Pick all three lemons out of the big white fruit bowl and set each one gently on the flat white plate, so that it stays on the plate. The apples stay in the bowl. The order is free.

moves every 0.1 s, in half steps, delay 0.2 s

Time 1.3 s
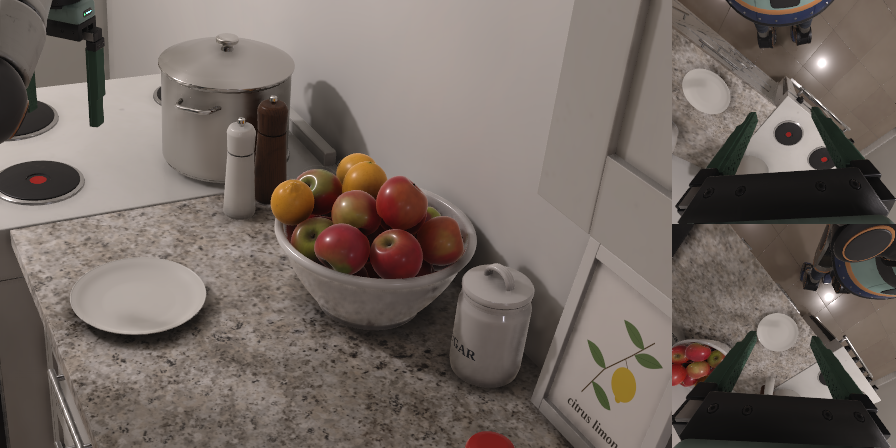C531 R427638538501600500406501534080e424604471 L363644593500600501406500534080e293598586

hold
R514510508502502497500e519510504
R535528523506504494500e545530510
R553544536515508486500e559546506
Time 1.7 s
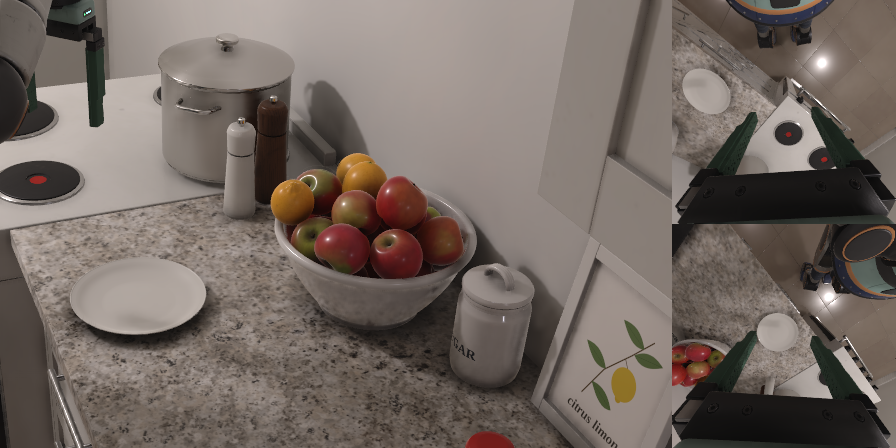C531 R428638538501600500406501534080e424604471 L363644593500600501406500534080e293598586

R566552545525516477500e546550492
R570554547531520470500e529544482
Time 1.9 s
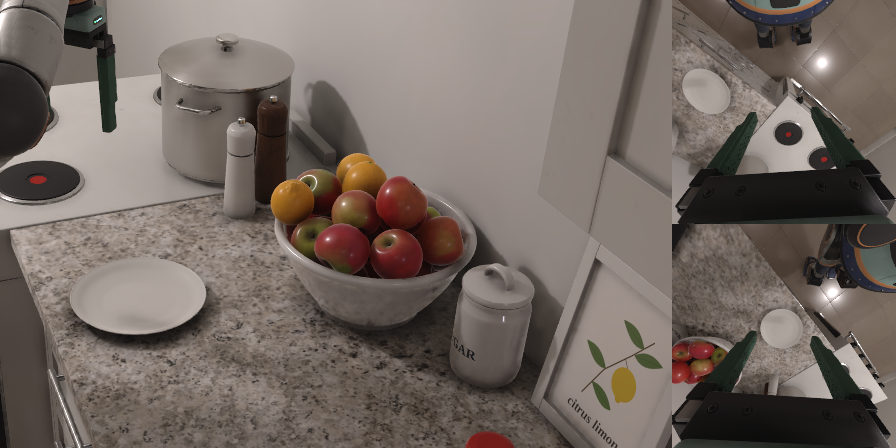C531 R433642541504600503407503536080e429607472 L363644593500600501406500534080e293598586

R570554547532520468500e519538479
R571554548532520468500
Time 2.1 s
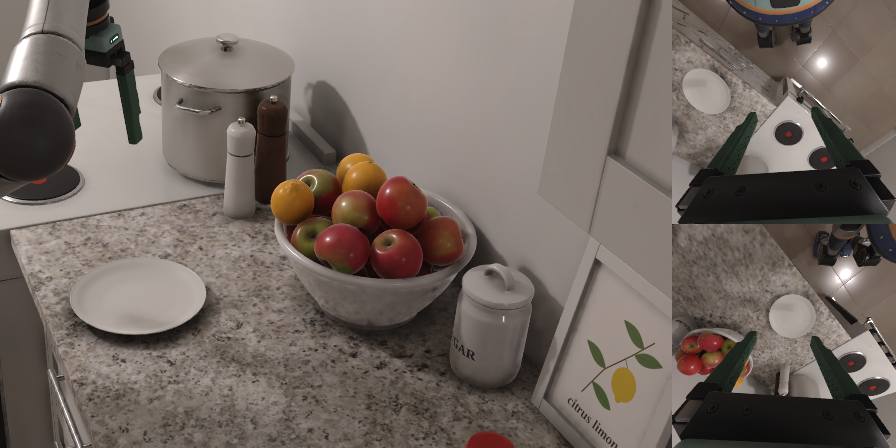C531 R440648546515598513410508543080e434612472 L363644593500600501406500534080e293598586

R574556548532520468500
R574556548532520468500
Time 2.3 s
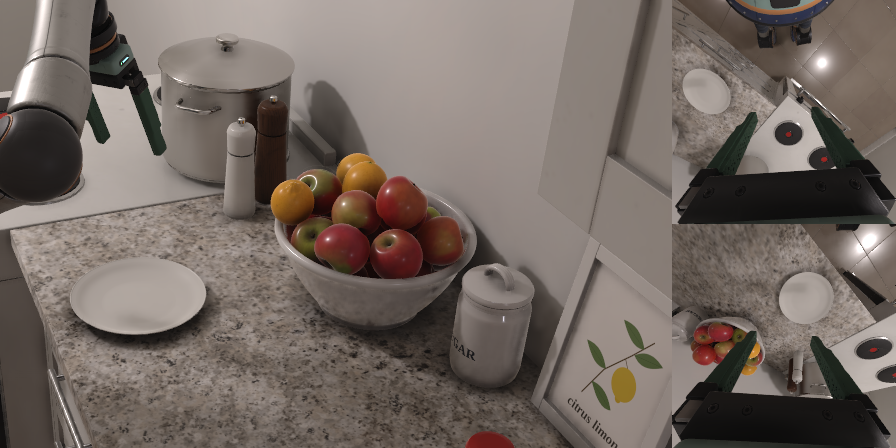C531 R448654551528593523415513551080e437616469 L363644593500600501406500534080e293598586

R572554547532522468500
R571552546532522468500
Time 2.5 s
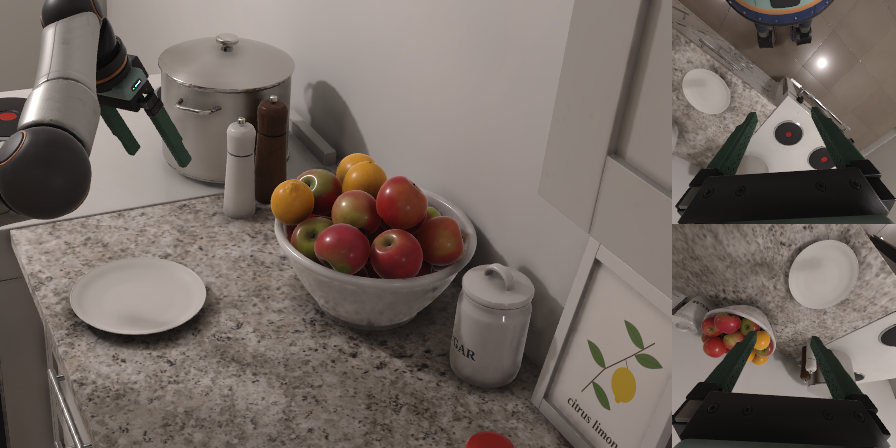C531 R457660557541586531421516559080e439620468 L363644593500600501406500534080e293598586

R571554546532520468500
R572552544531520470500
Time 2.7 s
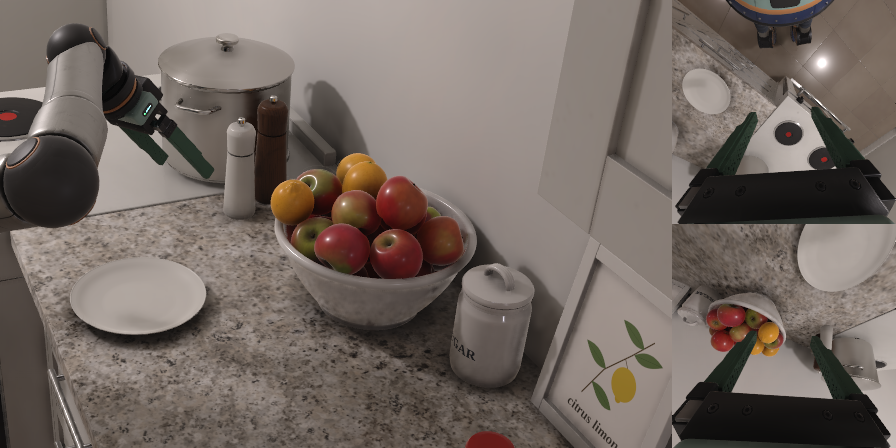C531 R465666562553576537428518567080e440623468 L363644593500600501406500534080e292598586

R571548541531520470500
R567544536526516476500e545554547
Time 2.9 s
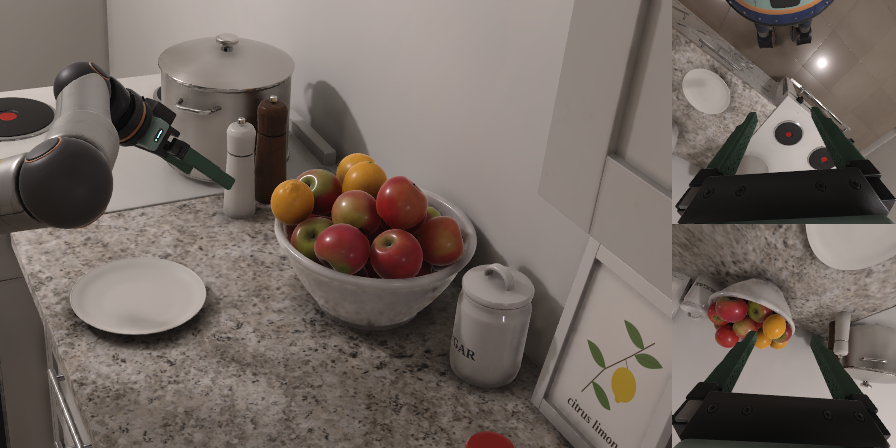C531 R472672567565564541436517574080e443624471 L363644593500600501406500534080e293598586

R558536531516510484500e533550538
R542524520508506491500e521538524
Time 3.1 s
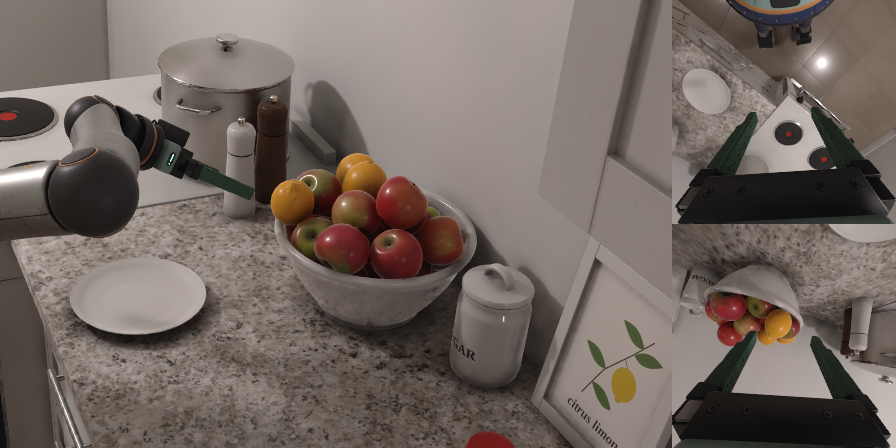C531 R480677572574552543442515580080e449629476 L363644593500600501406500534080e293598586

R519510507e508518509
Re501504503
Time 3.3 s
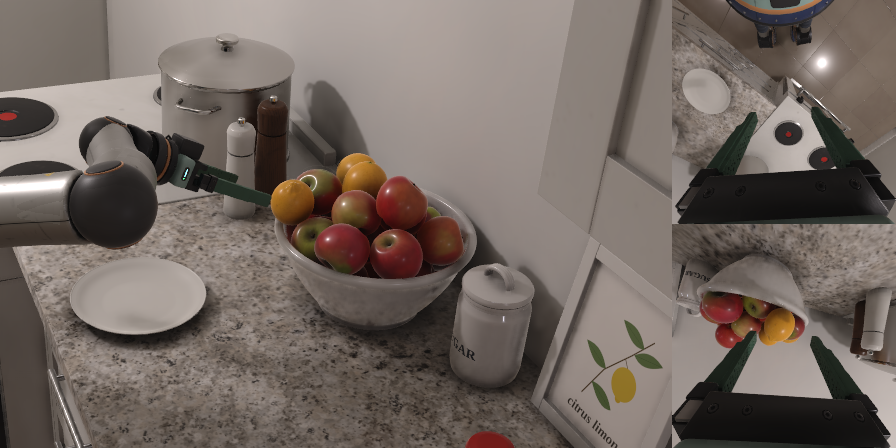C531 R486681575577546543446514583080e452635480 L363644593500600501406500534080e292598586

hold
R500500500
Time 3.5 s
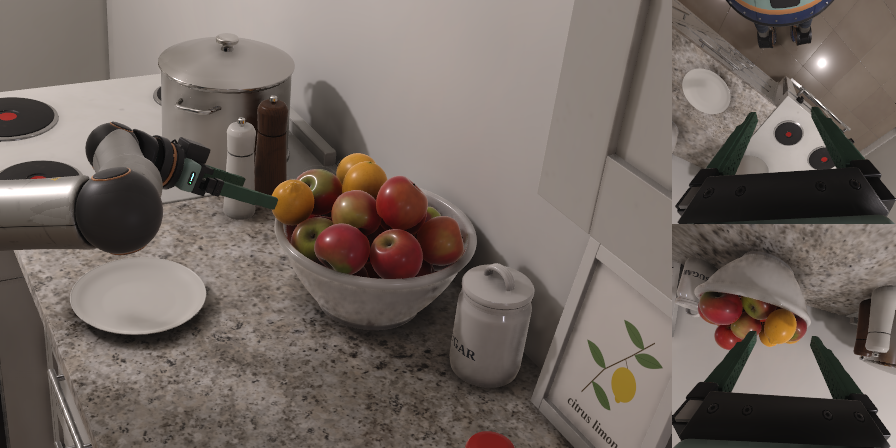C531 R487681575578545543446514583080e454637481 L363644593500600501406500534080e293598586

R504498505499504502500
R509494508494508506500e514530520
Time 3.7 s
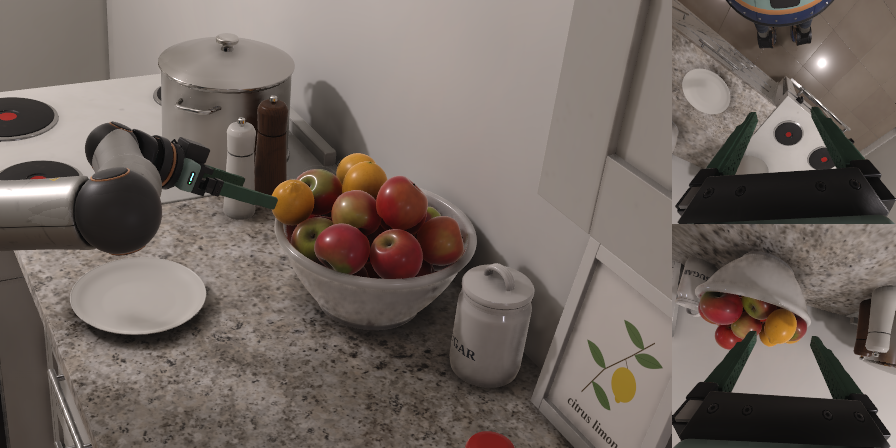C531 R487681575578545543446514583080e454637481 L363644593500600501406500534080e293598586

R522502506492512509500e512516528
R534514508491516511500e507480536
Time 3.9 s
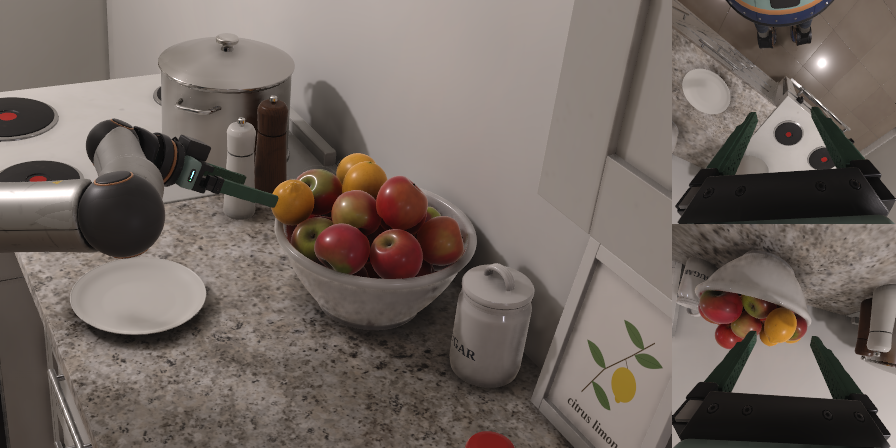C531 R488681576578546541448514584080e454639482 L363644593500600501406500534080e293598586

R541522512491514511500e501460547
R541526517493510508500e501468542
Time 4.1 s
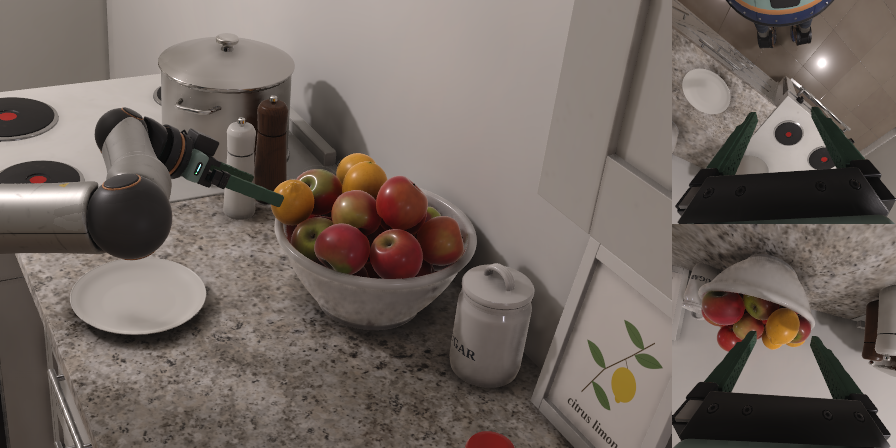C531 R490681576578551535452515586080e456641485 L363644593500600501406500534080e293598586

R540528514497506505497
R533526510
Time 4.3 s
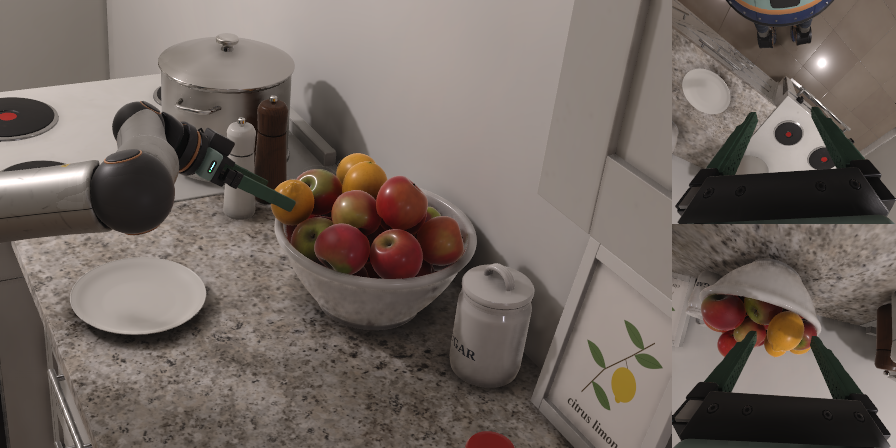C531 R495684578578555530455516588080e456636490 L363644593500600501406500534080e293598586

R525518508500500500497
R513508505
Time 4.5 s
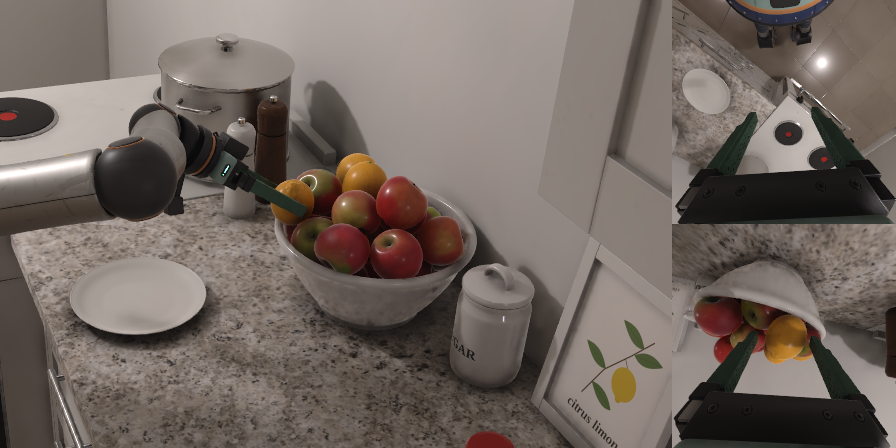C531 R499687580578557528457516589077e456635494 L363644593500600501406500534080e293598586

R503502502500500500497
hold
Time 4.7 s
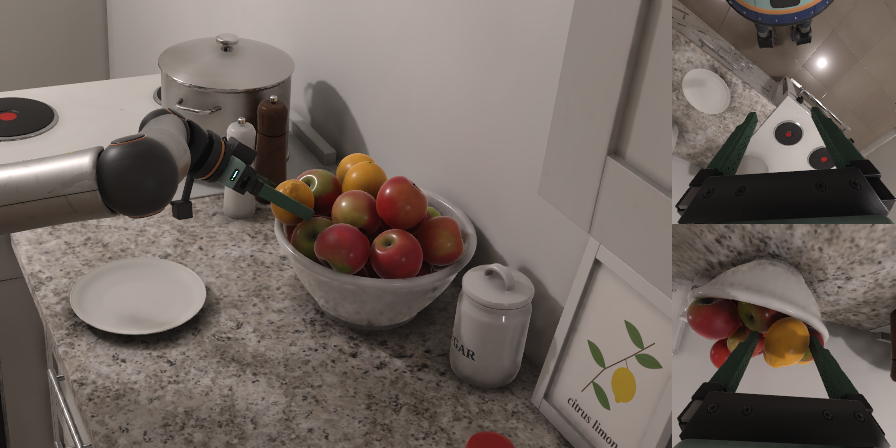C531 R502688581578556528457516589074e456634495 L363644593500600501406500534080e293598586

R501500498500500500497
hold
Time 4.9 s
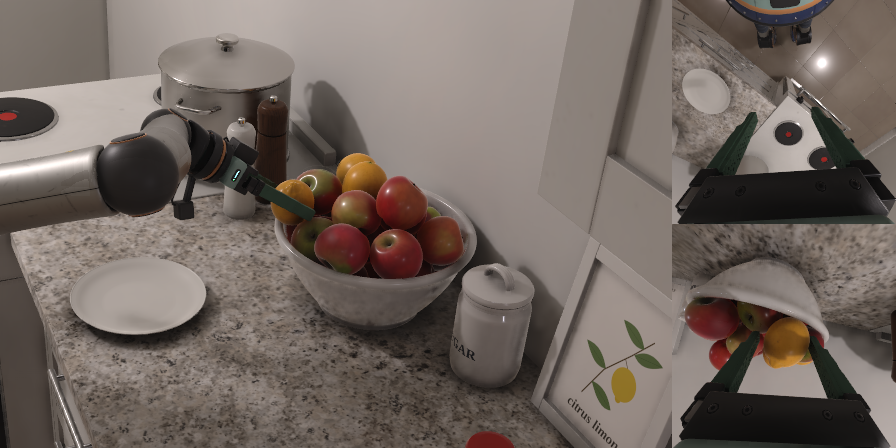C531 R502688581578557528457516589071e456634496 L363644593500600501406500534080e292598586

R501502498500500500497
hold
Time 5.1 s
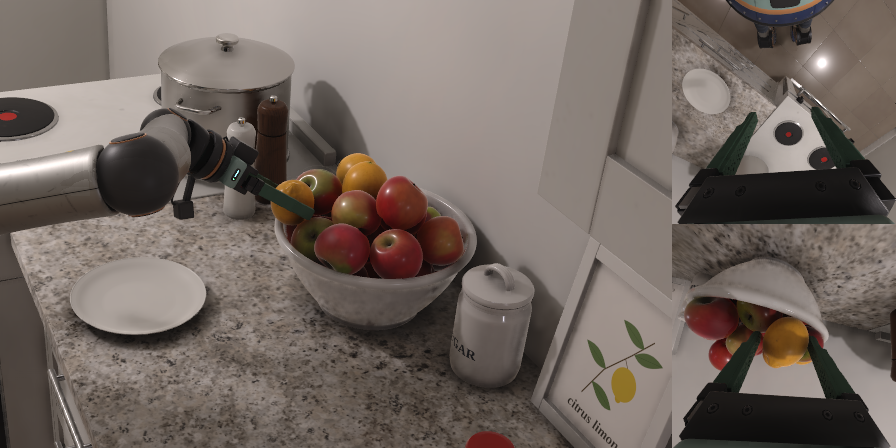C531 R502688581578556528457516589069e456634496 L363644593500600501406500534080e293598586

R502502497498502499497
hold
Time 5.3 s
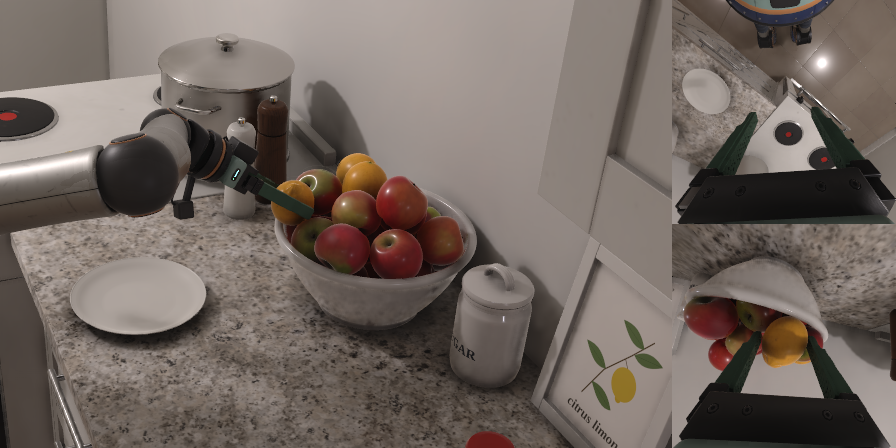C531 R501688581578556528456515589066e456634496 L363644593500600501406500534080e293598586

R502502497500500500497
R503502495500500500500
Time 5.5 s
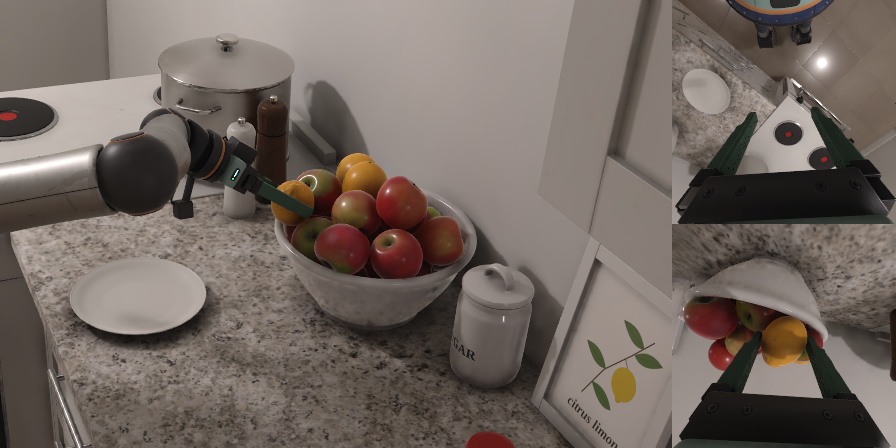C531 R501688581578556528457516589063e456634496 L363644593500600501406500534080e293598586

R503502495500502500497
hold
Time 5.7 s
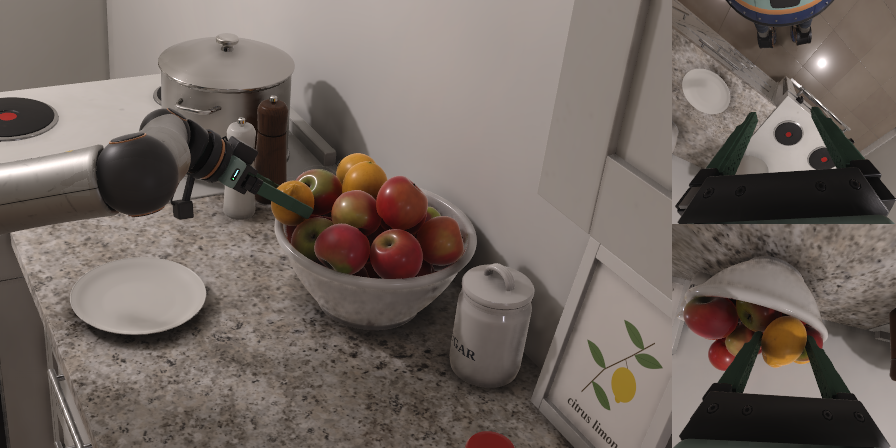C531 R501688581578556529456515589062e456634496 L363644593500600501406500534080e293598586

R502502497498500499497
R502502497498500499497
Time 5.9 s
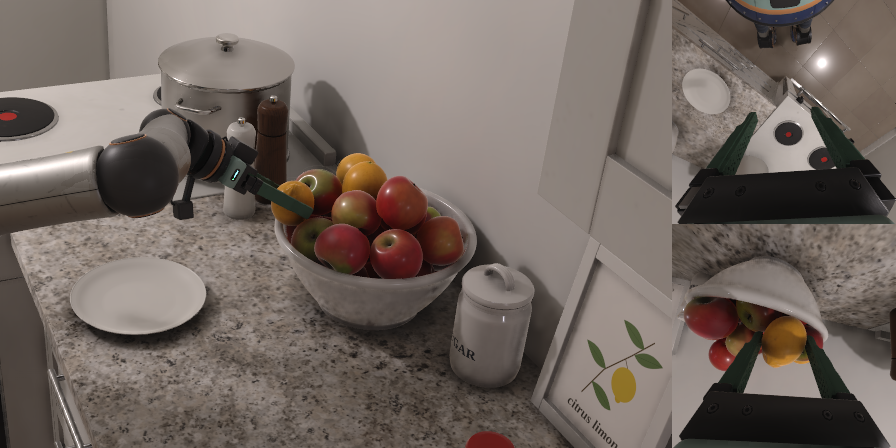C531 R501688581578556528457515589061e456635495 L363644593500600501406500534080e293598586

R502502497497502501497
R502502497497502501497
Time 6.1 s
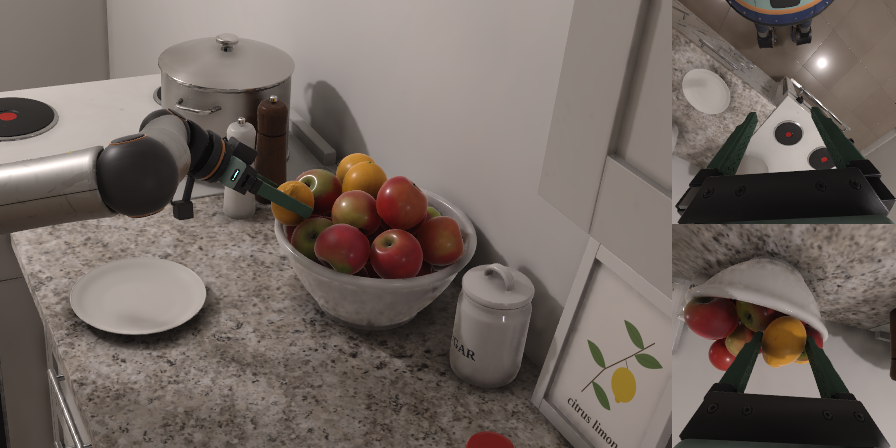C531 R501688581578556529456515589061e456635495 L363644593500600501406500534080e293598586

R502502497500500500497
R502502497500500500497
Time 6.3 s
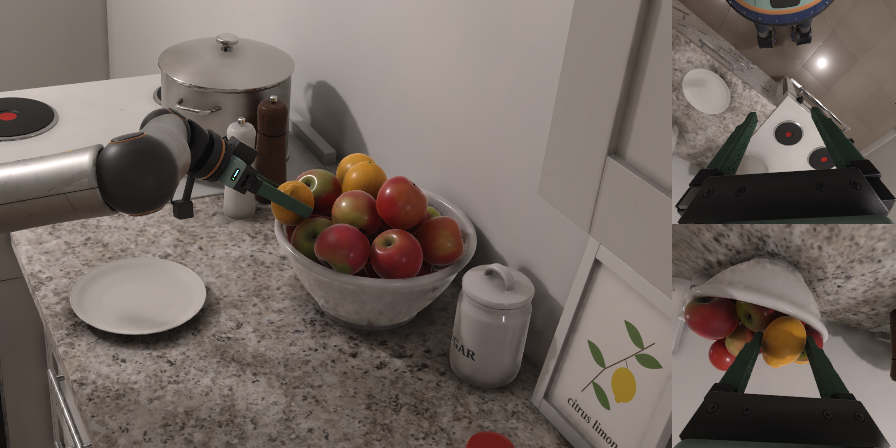C531 R501688581578556528457516589060e456634496 L363644593500600501406500534080e293598586

hold
R502502497498502499497
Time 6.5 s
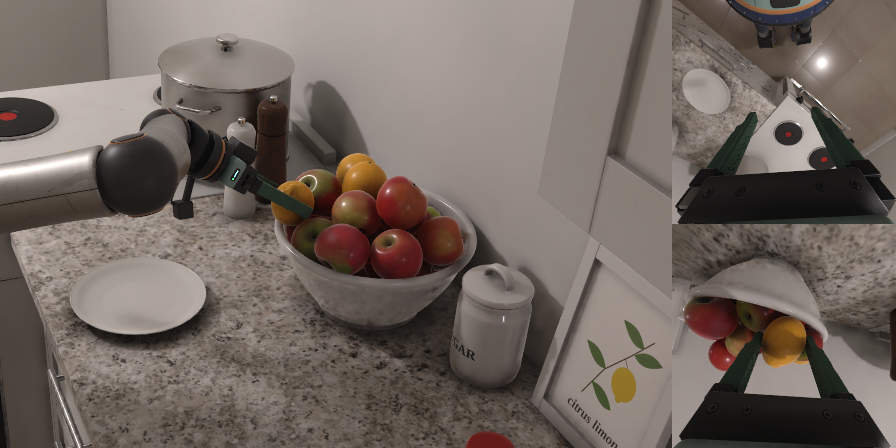C531 R501688581578556529456515589060e456634495 L363644593500600501406500534080e293598586

R486494496
R467484497
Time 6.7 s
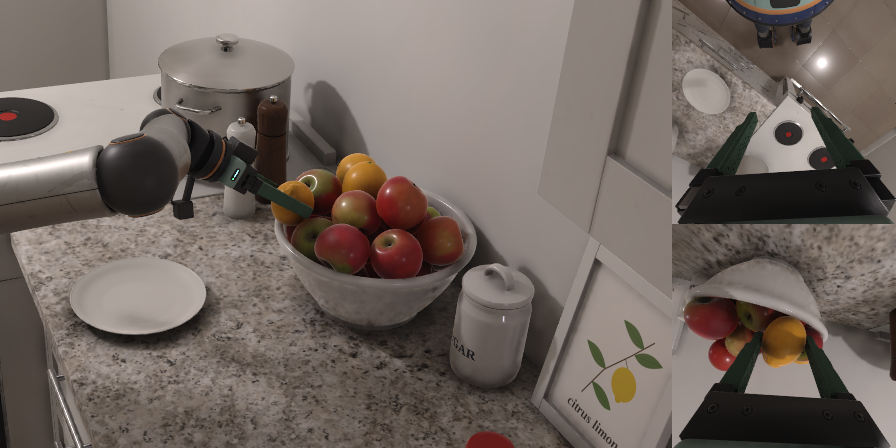C531 R501688581578556528456515589060e456634495 L363644593500600501406500534080e293598586

R440490500499502509500
R421506500501506519500
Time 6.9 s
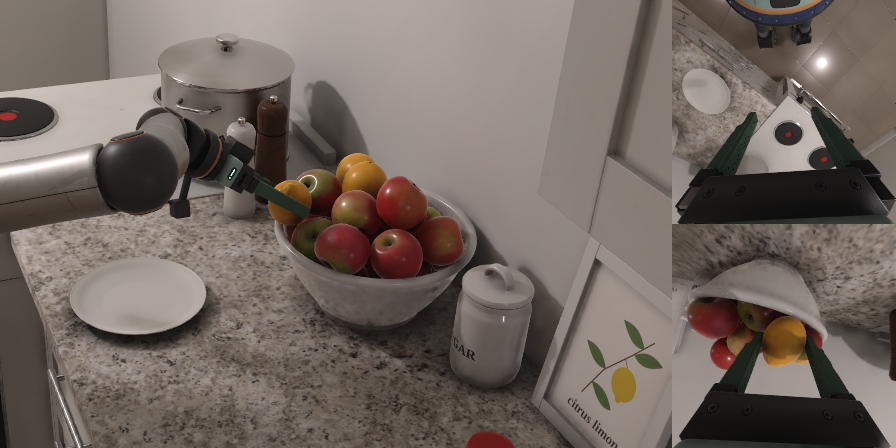C531 R499687581578556528457516589060e456634496 L363644593500600501406500534080e293598586

R425516498501510531500
R438520496500512544500
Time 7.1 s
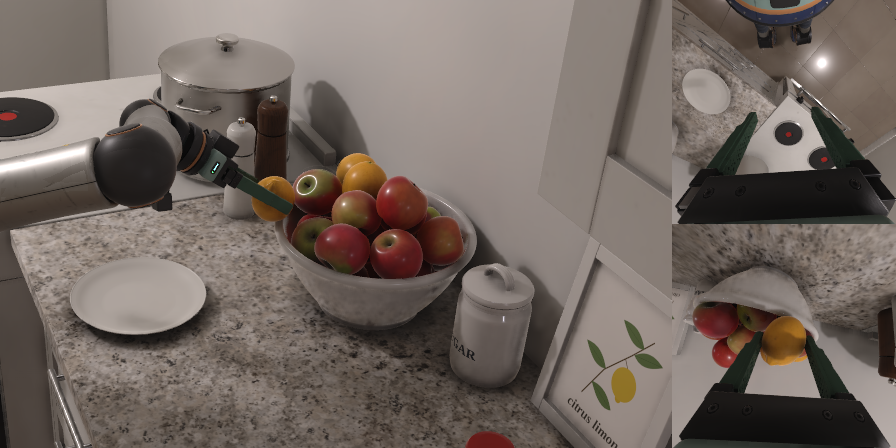C531 R492687581575560527457514589060e455632496 L363644593500600501406500534080e293598586

R445520498500512548500
R447520499501514549500e502508504
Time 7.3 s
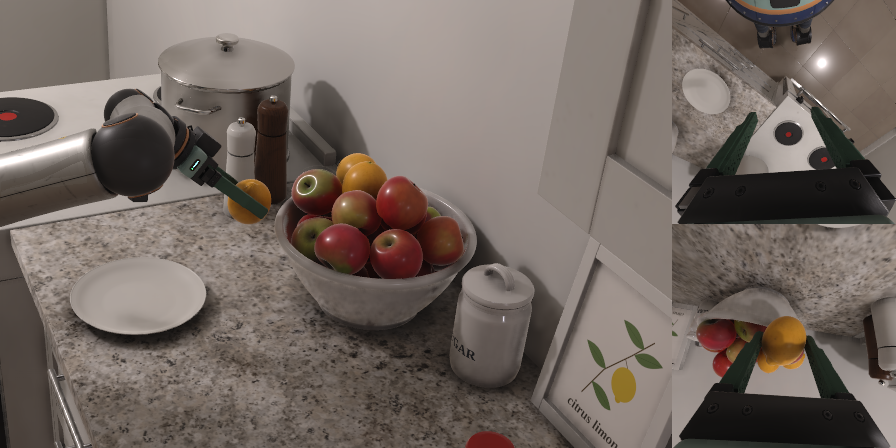C531 R484689581568569524460508591060e455630498 L363644593500600501406500534080e293598586

R445520498501514549500
R445520498501514549500
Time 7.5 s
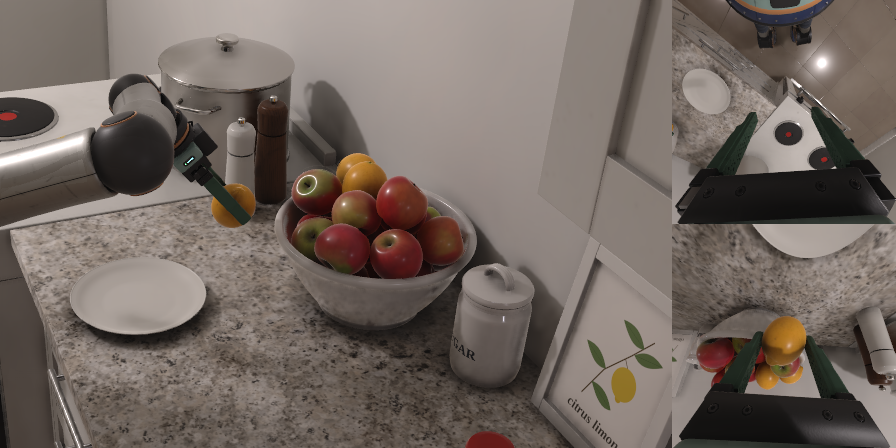C531 R478692580555581521463501593060e455629498 L363644593500600501406500534080e293598586

R447520499500514548500
R447522499499514550500
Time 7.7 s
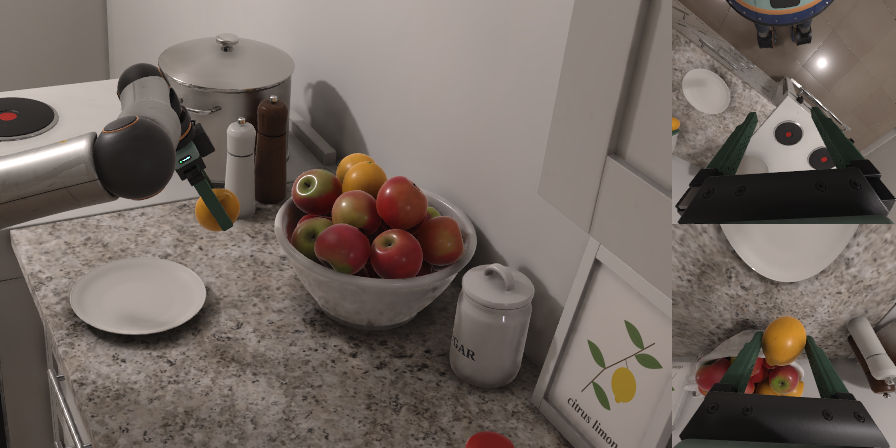C531 R472694580540590519469494595060e455631498 L363644593500600501406500534080e293598586

R445522498500514551500
R447522499501514549500
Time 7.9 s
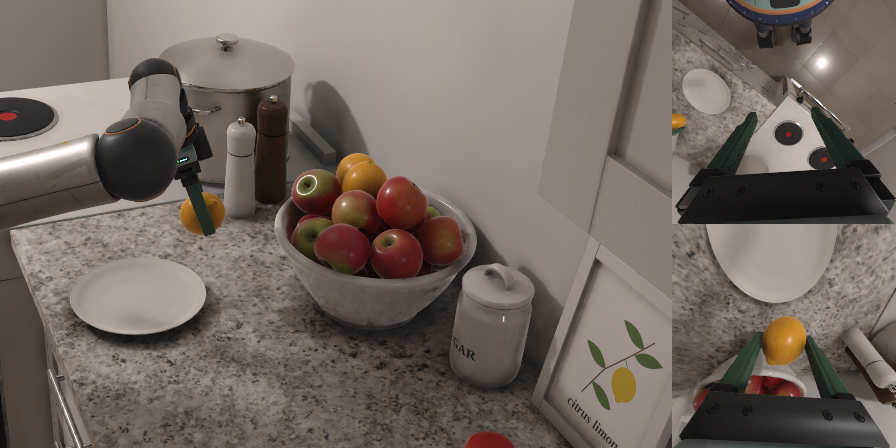C531 R466696580523596517476489596060e455631499 L363644593500600501406500534080e293598586

R448522498501514549500
R447522499501514549500
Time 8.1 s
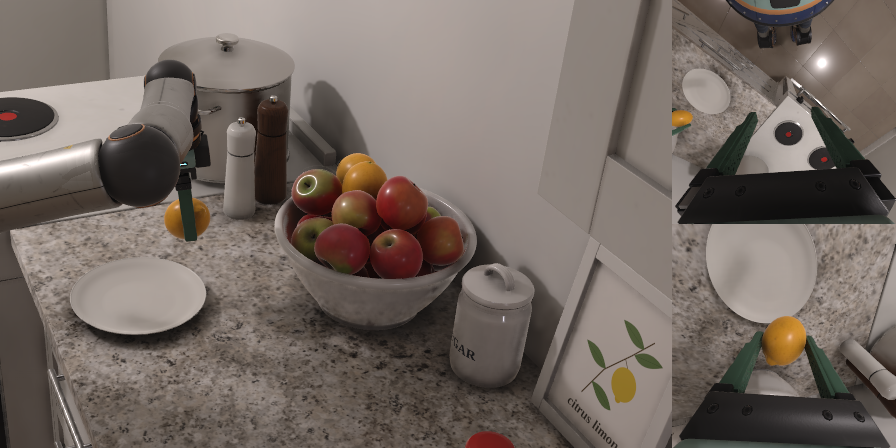C531 R460699580505598517483484597060e456633499 L363644593500600501406500534080e293598586

R447522499501514549500
R448522498500514548500
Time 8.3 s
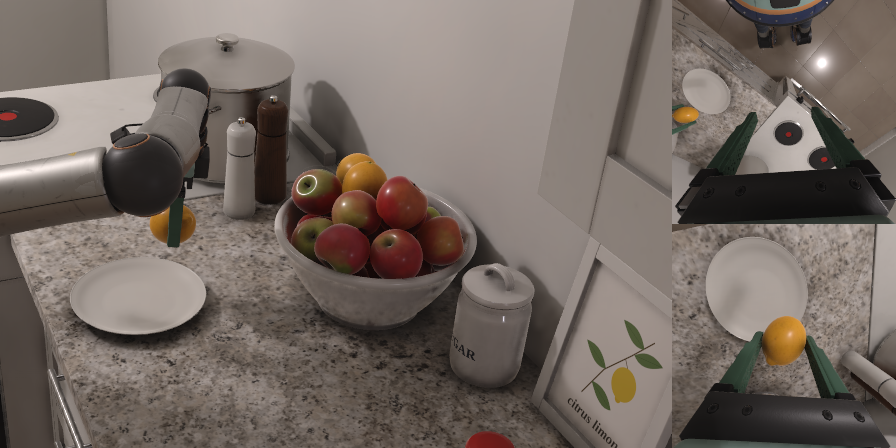C531 R454701580487598517492481598060e457636498 L363644593500600501406500534080e293598586

R450522499501514547500
R452524500502512545500
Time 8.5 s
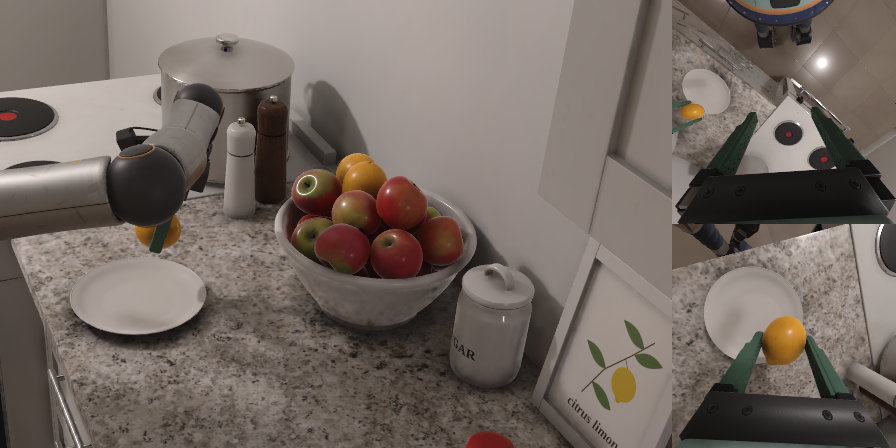C531 R448704580470594519501480598060e458639498 L363644593500600501406500534080e293598586

R457530498502510536500
R462536498500506523500
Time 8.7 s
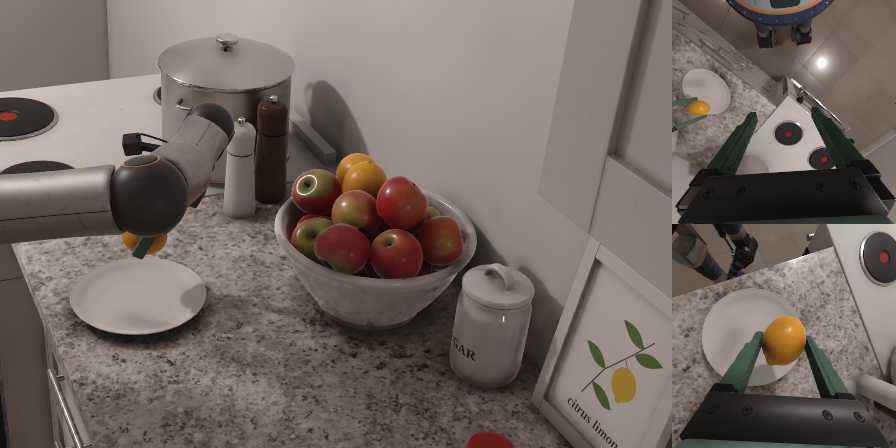C531 R443707580455587521509481598060e458642498 L363644593500600501406500534080e293598586

R475526499500502512500
R491510499
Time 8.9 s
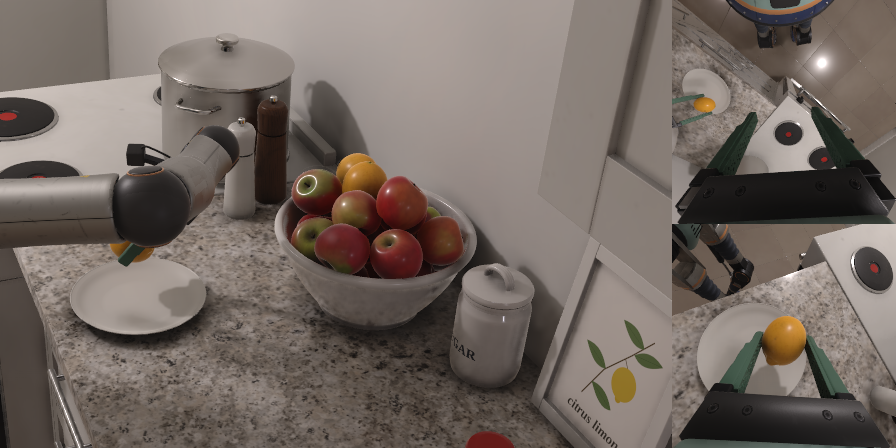C531 R438710580446581523514482597060e459645497 L363644593500600501406500534080e293598586

hold
hold
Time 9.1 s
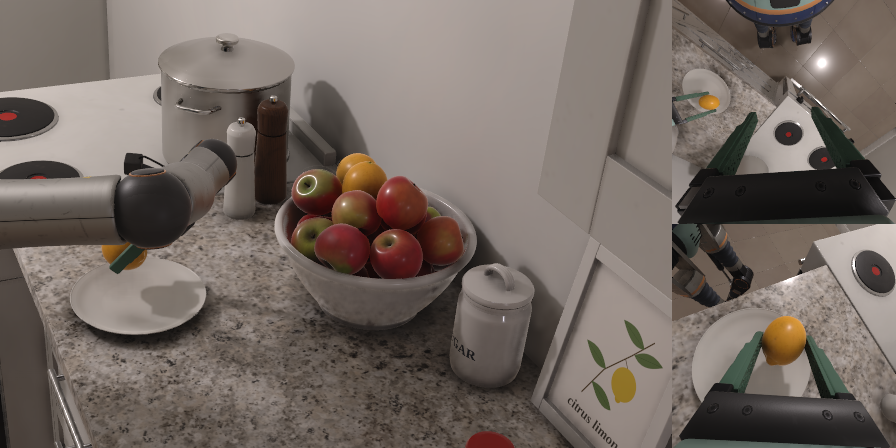C531 R436713580443579523515483597060e459646498 L363644593500600501406500534080e293598586

R495514501497500501500
R492530502494500503500
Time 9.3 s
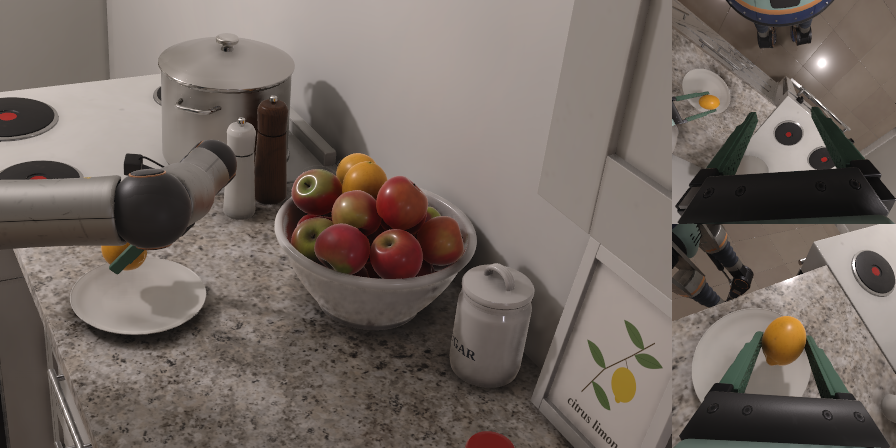C531 R436713580443579523515482597060e459646498 L363644593500600501406500534080e293598586

R495534501492500502500
R498530499
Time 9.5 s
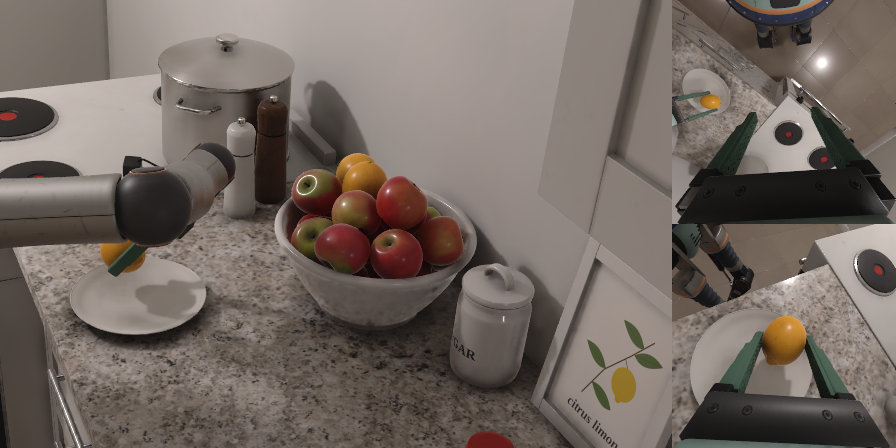C531 R435715580442579522515484597060e459646499 L363644593500600501406500534080e293598586

R500524500
R500516500
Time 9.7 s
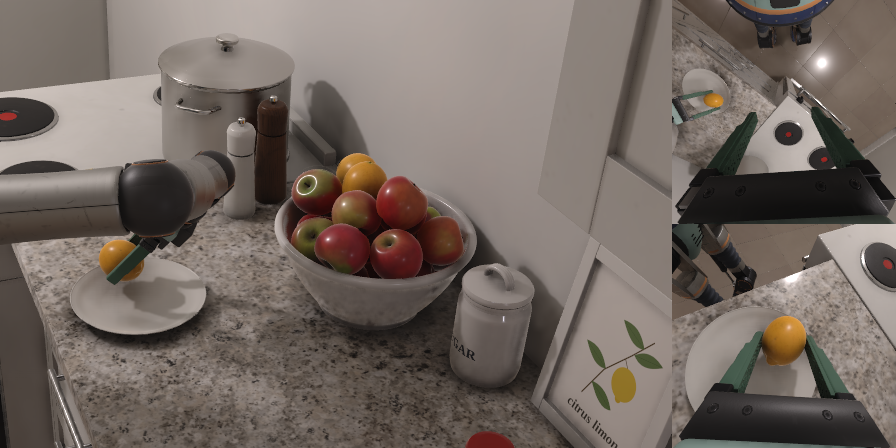C531 R435719580442579520515487598060e459645502 L363644593500600501406500534080e293598586

hold
hold
